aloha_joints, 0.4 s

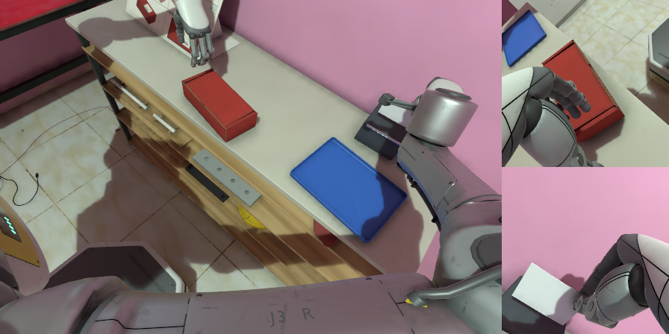R joints 87 66 -111 79 18 -17 101, 859 -385 928, 41 1 -91, 91 3 41, 0, tips 18 47 133, 18 57 135, 7 48 68, -11 46 60. L joints 68 50 -53 92 101 -87 -47, 655 193 885, 1 24 -97, 18 95 24, 68, tips 12 -9 134, 25 -93 136, 7 -94 135, -12 -95 131. Torso joints 616. Base. Camera 230 -359 1372, 45 30 -84, 66 -75 9
[1.193, 0.878, -0.920, 1.603, 1.757, -1.511, -0.815, 0.66, 0.012, -0.009, 0.134, 0.025, -0.093, 0.136, 0.007, -0.094, 0.135, -0.012, -0.095, 0.131, 1.510, 1.159, -1.930, 1.379, 0.320, -0.303, 1.763, 0.00, 0.018, 0.047, 0.133, 0.018, 0.057, 0.135, 0.007, 0.048, 0.068, -0.011, 0.046, 0.060, 0.616, 0.000, 0.000, 0.000]

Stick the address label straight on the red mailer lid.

[1.186, 0.875, -0.923, 1.601, 1.750, -1.505, -0.818, 0.66, 0.012, -0.009, 0.134, 0.025, -0.093, 0.136, 0.007, -0.093, 0.135, -0.012, -0.095, 0.131, 1.304, 1.217, -1.696, 1.731, -0.117, -0.740, 1.992, 0.01, 0.018, 0.070, 0.122, 0.024, 0.027, 0.118, 0.007, 0.048, 0.068, -0.011, 0.046, 0.061, 0.622, 0.000, 0.000, 0.000]
